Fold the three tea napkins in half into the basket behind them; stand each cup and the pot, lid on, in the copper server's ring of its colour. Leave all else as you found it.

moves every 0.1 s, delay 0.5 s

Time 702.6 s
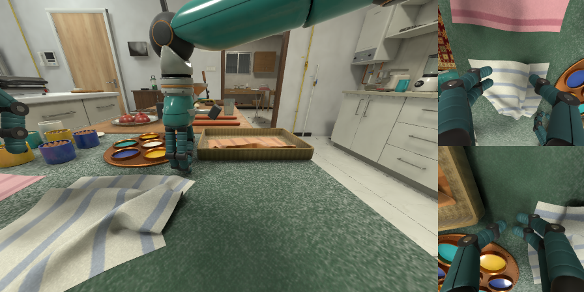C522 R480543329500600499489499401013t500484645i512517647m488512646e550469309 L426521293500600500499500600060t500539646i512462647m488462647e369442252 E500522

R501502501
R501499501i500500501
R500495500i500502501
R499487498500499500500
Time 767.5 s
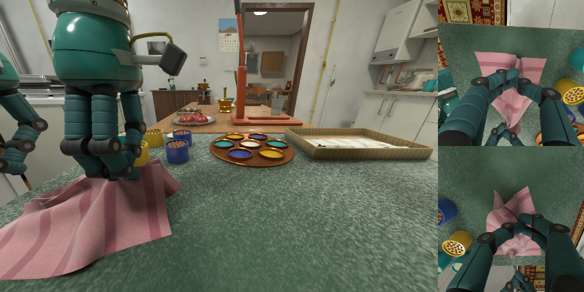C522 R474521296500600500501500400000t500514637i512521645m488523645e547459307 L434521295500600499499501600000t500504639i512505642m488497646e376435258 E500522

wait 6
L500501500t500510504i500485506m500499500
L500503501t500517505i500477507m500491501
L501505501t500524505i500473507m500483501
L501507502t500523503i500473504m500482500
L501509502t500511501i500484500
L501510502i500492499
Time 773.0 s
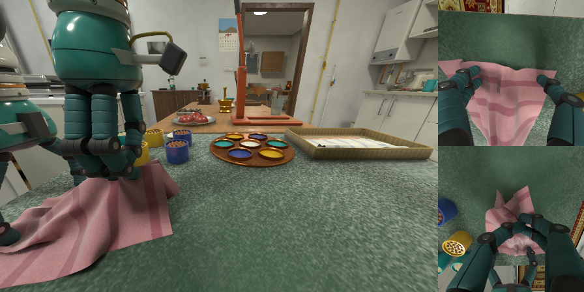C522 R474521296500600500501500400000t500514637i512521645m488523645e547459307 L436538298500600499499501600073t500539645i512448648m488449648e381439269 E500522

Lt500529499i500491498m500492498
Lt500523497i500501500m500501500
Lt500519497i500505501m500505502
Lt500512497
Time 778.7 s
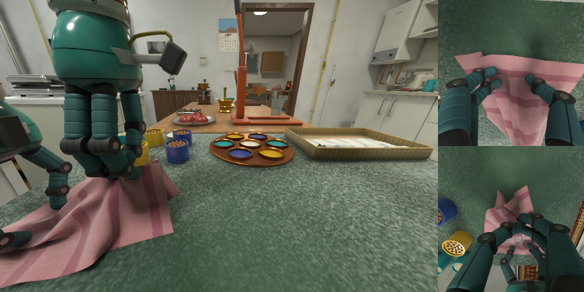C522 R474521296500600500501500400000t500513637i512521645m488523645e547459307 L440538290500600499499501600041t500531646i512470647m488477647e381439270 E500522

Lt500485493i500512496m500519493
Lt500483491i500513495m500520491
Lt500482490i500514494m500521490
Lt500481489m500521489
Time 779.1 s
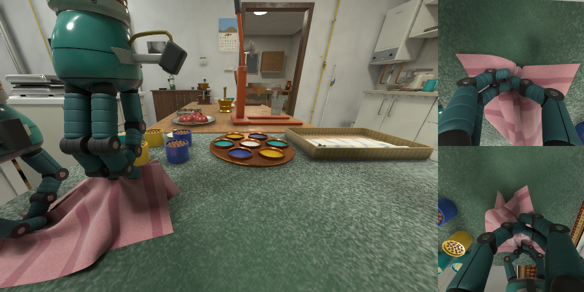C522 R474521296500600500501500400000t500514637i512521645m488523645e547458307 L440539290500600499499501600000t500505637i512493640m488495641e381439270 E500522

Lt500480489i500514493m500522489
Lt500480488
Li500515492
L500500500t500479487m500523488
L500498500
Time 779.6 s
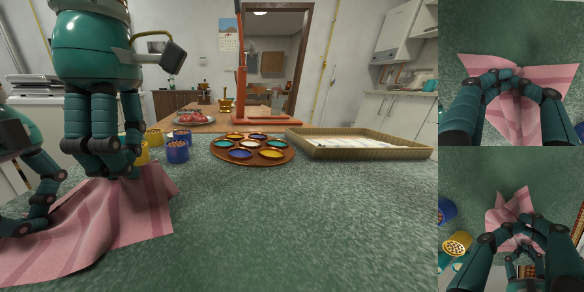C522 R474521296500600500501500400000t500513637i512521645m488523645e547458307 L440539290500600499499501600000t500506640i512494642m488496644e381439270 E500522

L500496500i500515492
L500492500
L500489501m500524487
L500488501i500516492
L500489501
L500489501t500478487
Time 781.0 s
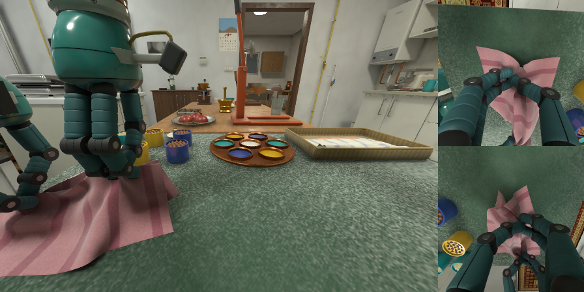C522 R474521296500600500501500400000t500513637i512521645m488523645e547458307 L440530290500600499499501600000t500505641i512495643m488496645e379436265 E500522

R500499500 L500499500
R500498500 L500497500
R500496501 L500495500
R500494501 L500493500
R500492501 L500489501
R501491501 L500486502
R501489502 L500484502e499493494
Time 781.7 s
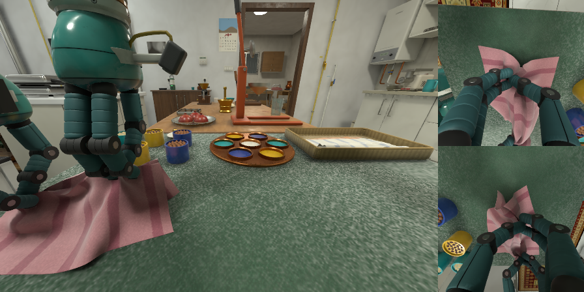C522 R474521296500600500501500400000t500514637i512521645m488523645e547458307 L440529290500600499499501600000t500505641i512495643m488496645e379436265 E500522

R501487502 L499483502e499492493
R500487503 L499482503
R500488504 L500483503
R501487504 L500483504
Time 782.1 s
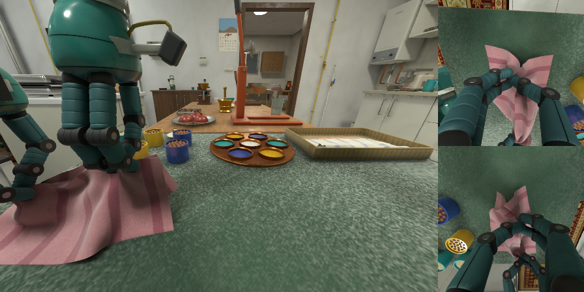C522 R474518296500600500501500400000t500513637i512521645m488523645e548457307 L440525291500600499499501600000t500505641i512495643m488496646e378435263 E500522

R501487504 L500483505
R501487505 L500483506
R501488505 L500483507
R501488506 L500483507t500477486
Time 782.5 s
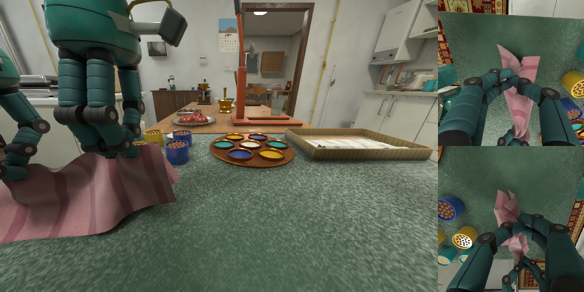C522 R474513297500600500501500400000t500514637i512521645m488523645e548454307 L440518292500600499499501600000t500505641i512495643m488496646e378433260 E500522

R500488506 L500483507
R500489506 L500485507
R501491505 L500487507i500517491
R501493504 L500490506
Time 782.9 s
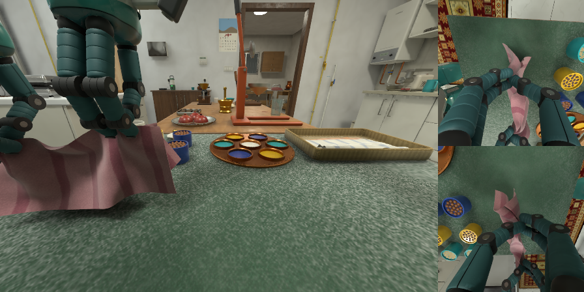C522 R474508299500600500501500400000t500514637i512521645m488523645e549451306 L440510294501600499499501600000t500505641i512495643m488496646e378431258 E500522

R500494504 L500492505
R500496503 L500495503
R500498501 L500497502t500477485
hold
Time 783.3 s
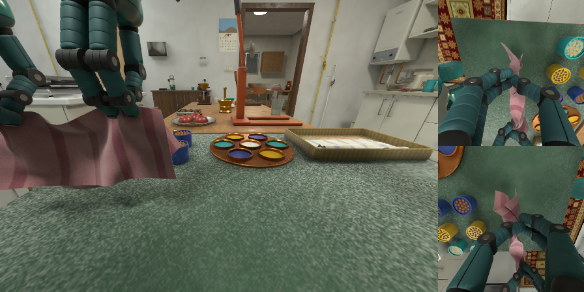C522 R474503302500600500501500400000t500513637i512521645m488523645e549449306 L440504297501600499499501600000t500505641i512495643m488496646e378430258 E500522

hold
hold
L500500500
hold
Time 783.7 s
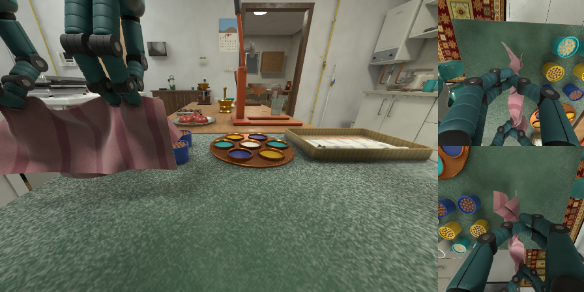C522 R475500303500600500501500400000t500514637i512521645m488523645e549448306 L440500298501600499499501600000t500505641i512495643m488496646e378429258 E500522

hold
B500497500
B500492500
B500488500
B500484500
B500480500
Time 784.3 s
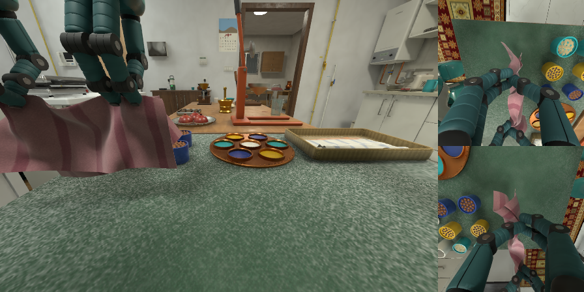C522 R475500303500600500501500400000t500514637i512521645m488523645e549448306 L440500299501600499499501600000t500505641i512495643m488496646e378429258 E500522

B500476500
B500473500
B500470500
B500468500
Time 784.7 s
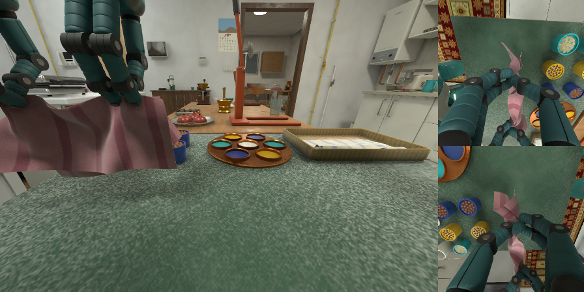C522 R476501301500600500500500400000t500513637i512521645m488523645e552448303 L441500297501600499500501600000t500505641i512495643m488496646e381429257 E500522

B500466500
B500464500
B500463500
B500463500
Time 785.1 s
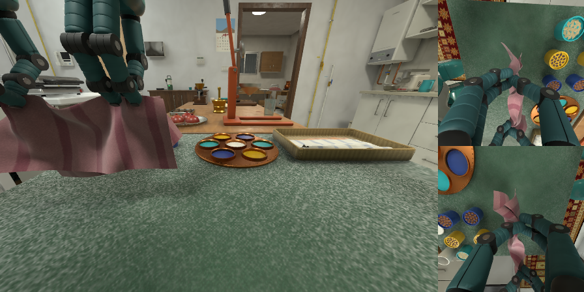C522 R475503300500600500500500400000t500514637i512521645m488523645e552451302 L440503296501600499501501600000t500505641i512495643m488496646e380432256 E500522

B500463500
B500463500
B500465500
B500466500
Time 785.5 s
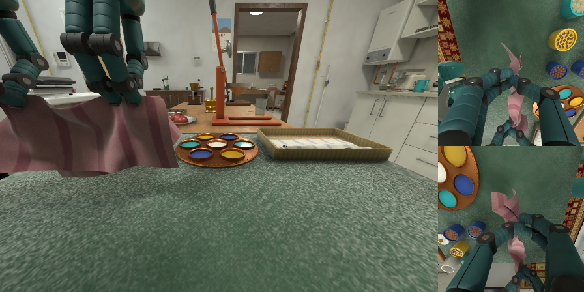C522 R477504300500600500500500400000t500514637i512521645m488523645e554452302 L442504296501600499501501600000t500505641i512495643m488496646e382433257 E500522

Ri500479491 B500468500
B500471500
B500474500
B500476500
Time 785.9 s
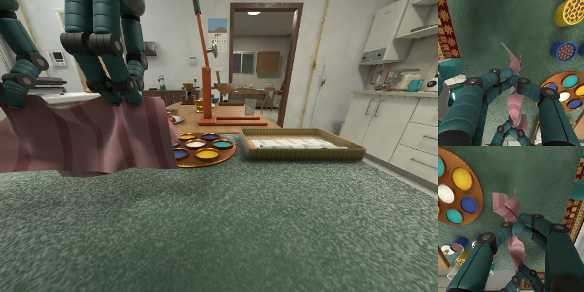C522 R475501300500600500500500400000t500513637i512521645m488522645e552449302 L440501296501600499501501600000t500505641i512495643m488496646e380430256 E500522

B500480500
B500484500
B500488500
Ri500488495m500480493 B500493500
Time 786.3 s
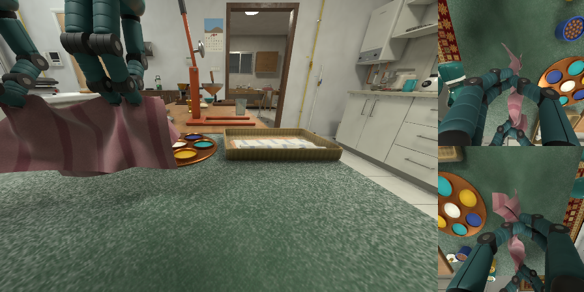C523 R477503296500600500500500400000t500514637i512521645m488523645e553451298 L443503292501600499500501600000t500505641i512495643m488496646e382432252 E500522

hold
R499500501
hold
Rm500479492
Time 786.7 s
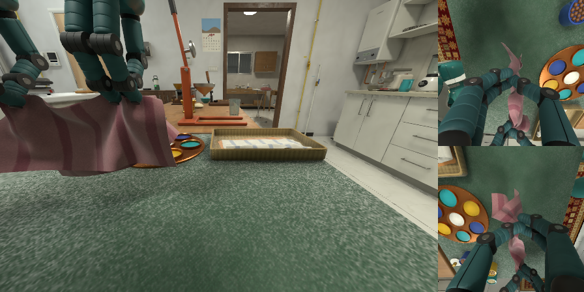C522 R473500297500600500502500400000t500514637i512510641m488522645e547448300 L438500292501600499499501600000t500505641i512495643m488496646e377429251 E500522

hold
hold
hold
hold
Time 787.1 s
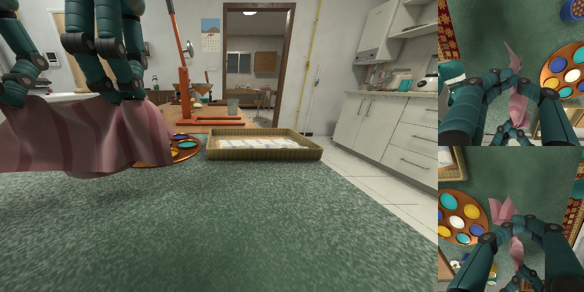C522 R471503302500600500500500400000t500514637i512508641m488522645e546451303 L436503297501600499501501600000t500505641i512495643m488496646e375432258 E500522

hold
hold
hold
hold
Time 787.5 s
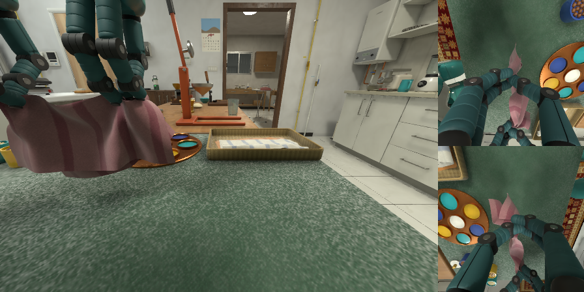C522 R472503302500600500500500400000t500515637i512508641m488522645e546451303 L437503297501600499501501600000t500505641i512495643m488496646e375432258 E500522

hold
hold
hold
hold
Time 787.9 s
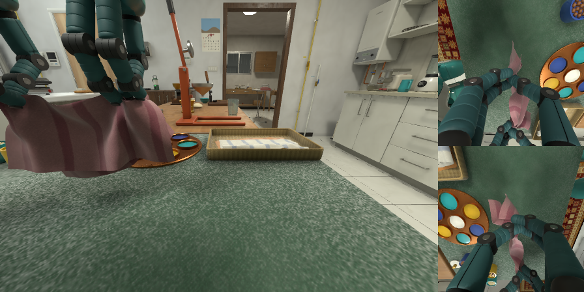C522 R472503302500600500500500400000t500514637i512508641m488522645e546451303 L437503297501600499501501600000t500505641i512495643m488496646e375432258 E500522

hold
hold
hold
hold
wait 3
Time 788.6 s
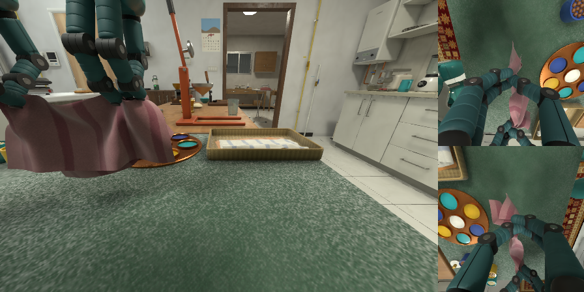C522 R472503302500600500500500400000t500515637i512508641m488522645e546451303 L437503297501600499501501600000t500505641i512495643m488496646e375432258 E500522

R501500501 L501500501
R503500502 L502500502
R505500505501500500500 L505500504501500500500
R507499507502500500500 L507499506502500500500
R509499509502500500500 L509499509502500500500
R512499511502500500500 L512499511503500500500
R515498513503500500500 L515499514504500500500
R516498515504500500500 L516499516504500500500
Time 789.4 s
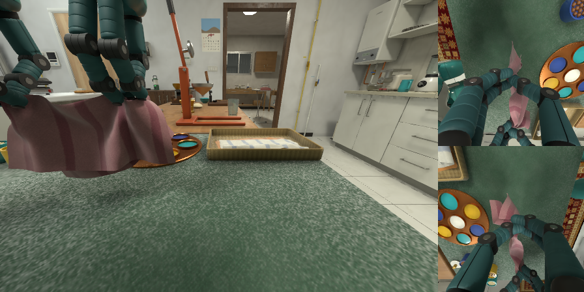C522 R472503302500600501500501400000t500514637i512508641m488522645e547451303 L437503298501600499501501600000t500505641i512495643m488496646e376432259 E500522

R519498518504500500500 L518499518504500500500
R521498521504500500500 L521499520505500500500
R524498523505500499500 L524499523505500500500
R526498525505500499500 L525498525506500500500m500526485e525491520
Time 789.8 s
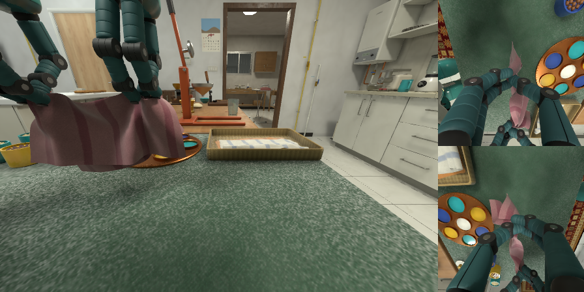C522 R477503307500600504500504400000t500514637i512508641m488522645e553451304 L442503302501600503501497600000t500505641i512495643m488496646e380430264 E500522

R526498526505500500500 L526498525506500500500
R526498525505500500500 L526499526506500500500
R526498525506500500500e523497496 L525500526505500500500
R526498526505500500500e521498496 L525499526505500499500
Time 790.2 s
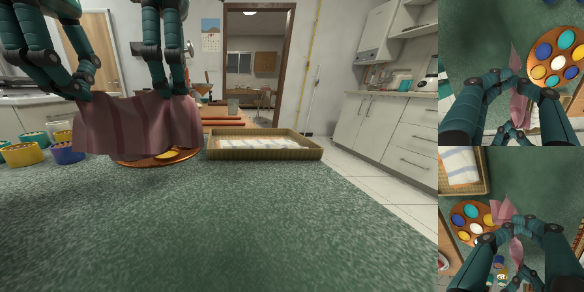C522 R486502315500599510500510401000t500515637i512508641m488522645e561451304 L451502311500600510501490600000t500505641i512495643m488496646e388427272 E500522

R526498527505500500500e519499496 L526498527505500499500
R525499527505501500500e518501496 L525499527505500500500
R525498528505500500500e516500496 L525499528505500500500
R525499528505500500500 L525500528505500500500
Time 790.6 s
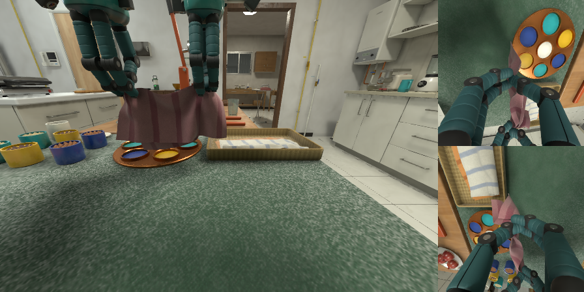C522 R497501327500598518500518402000t500514637i512508641m488522645e572450302 L462502323500598518501482598000t500505641i512495643m488496646e399425281 E500522

R525499528505500500500 L524500528505500500500
R525498528504500500500 L525499528505500500500
R525499527504500500500 L525499527505500500500
R525499527505500500500 L525499527505500499500e529504510
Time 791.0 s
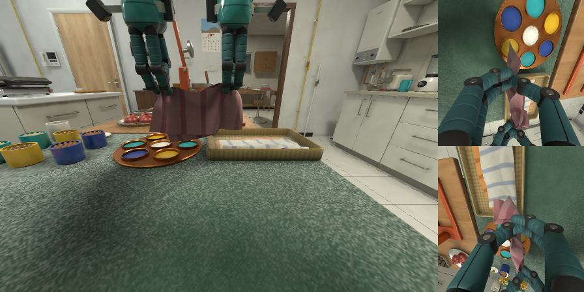C522 R508500339500597525499525403000t500514637i512508641m488522645e580450301 L473501335500597525501475597000t500505641i512495643m488496646e411425288 E500522

R526499525504500499500 L526500526505500499500
R527500524504500499500 L527500525505500500500
R526501522504500500500 L526501522504500500500
R524501519504500500500 L525502519503500500500
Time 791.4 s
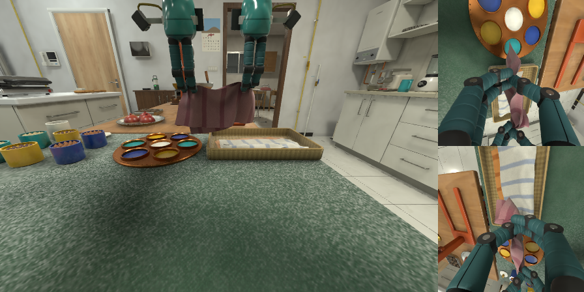C522 R519500351500595531500531405000t500515637i512508641m488522645e586451299 L484501347500595531500469595000t500505641i512495643m488496646e423428294 E500522

R523503515 L522504516503500500500
R520505513502500500500 L520505513503500500500
R518505511 L518505511503500500500
R515505509502500500500 L516505510
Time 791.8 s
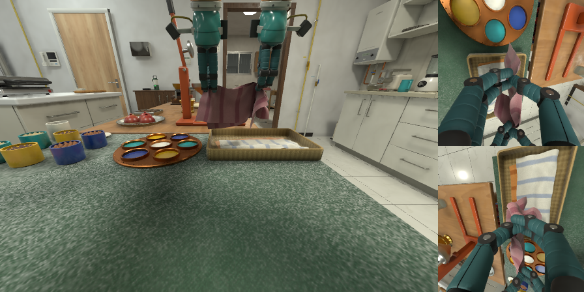C522 R531500363500593537500537407000t500514637i512508641m488522645e591453297 L496501359500593537500463593000t500505641i512495643m488496646e436431298 E500522

R513504507 L512504508
R510503505 L509503505501500499500
R506502503501500500500 L506502503502500499500
R503502502 L504501502
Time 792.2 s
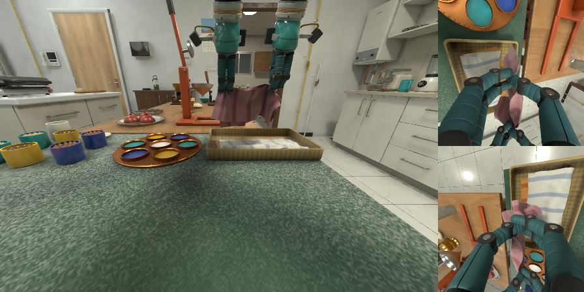C522 R540501369500591540500540409000t500514637i512508641m488522645e595455295 L505503365500591540500460591000t500505641i512495643m488496646e447436300 E500522

L502501501
hold
R500500500
hold
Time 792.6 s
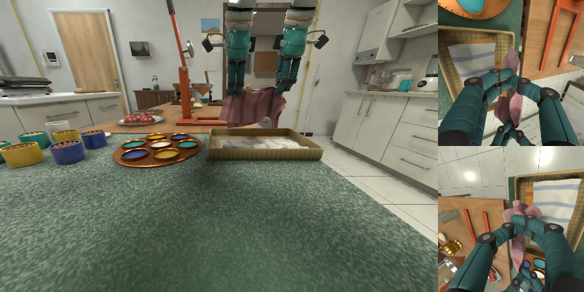C522 R545503372500591542500542409000t500515637i512508641m488522645e597456294 L510504368500591542500458591000t500505641i512495644m488496646e451438300 E500522

hold
hold
hold
hold
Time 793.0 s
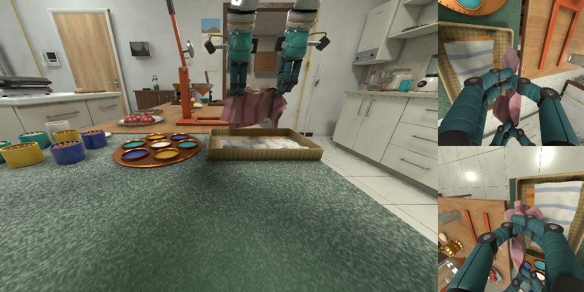C522 R546503373500591542500542409000t500514637i512508641m488522645e597456294 L511505369500590543500457590000t500505641i512495644m488496646e452439300 E500522

hold
hold
hold
hold
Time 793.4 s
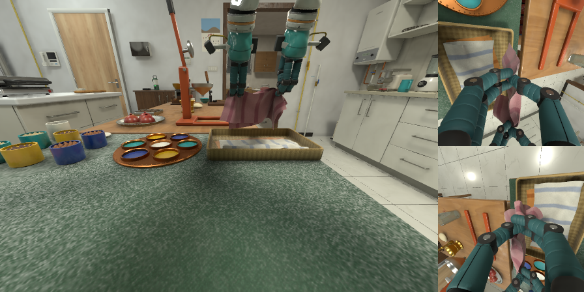C522 R546503373500591542500542409000t500514637i512508641m488522645e597456294 L511505369500590543500457590000t500505641i512495644m488496646e452439300 E500522

hold
hold
hold
hold
hold
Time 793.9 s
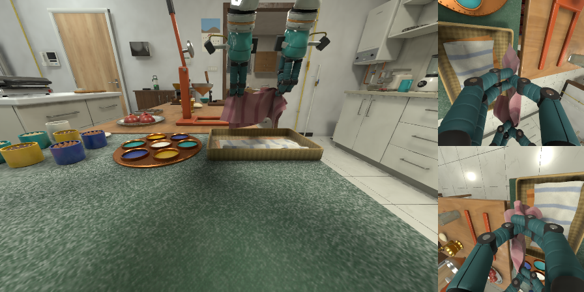C522 R546503373500591542500542409000t500514637i512508641m488522645e597456294 L511505369500590543500457590000t500505641i512495644m488496646e452439300 E500522

hold
hold
R501501500e501497499 L501500500
R503503501 L503499500
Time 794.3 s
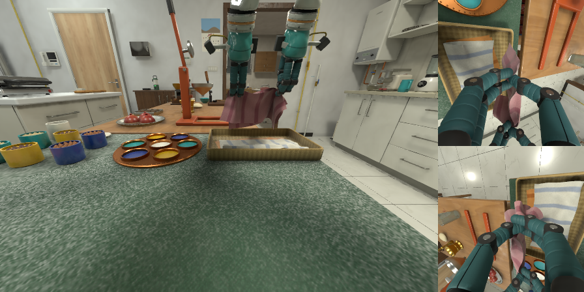C522 R546503373500591542500542409000t500514637i512508641m488522645e598456294 L511505369500590543500457590000t500505641i512495644m488496646e452439300 E500522

R504504502 L504499500
R506505502 L505499500
R507507502 L506499500
R508508503 L508499500
R508508503 L508499500
R508508503 L507499500
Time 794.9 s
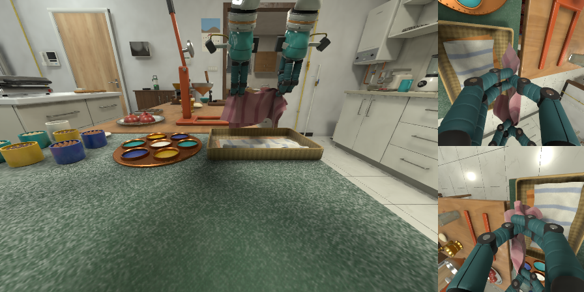C522 R547504373500591542500542409000t500515637i512508641m488522645e598455294 L512504369500590543500457590000t500505641i512495644m488496646e453439300 E500522

R508508503 L507499500
R507508503 L508499500
R507507503 L507499500
R506505502 L506499500
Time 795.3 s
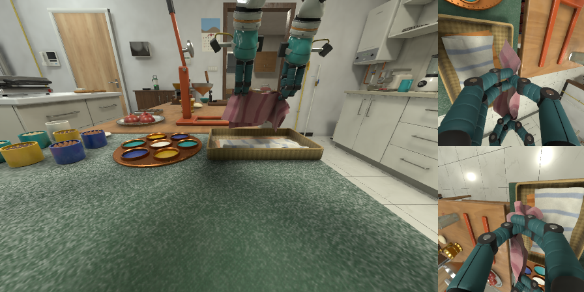C522 R550507374500591542500542409000t500514637i512508641m488522645e599457293 L515504369500590543500457590000t500505641i512495644m488496646e456439300 E500522

R505504502 L504499500
R503503501 L502500500
R502502500 L501500500
R501501500 L501500500
